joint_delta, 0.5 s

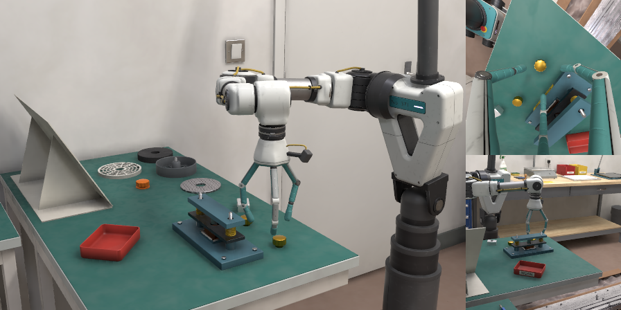R joints 101 22 -85 83 -87 97 -117, 568 10 63, 0 0 -100, 100 -2 0, 84, tips 0 -48 200, 41 24 199, -42 24 199. Torso joints 255. Camera 1343 970 607, -55 -78 -30, -82 57 -1

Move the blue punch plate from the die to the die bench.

R561505517312514567338501t500500500i500500500m500500500
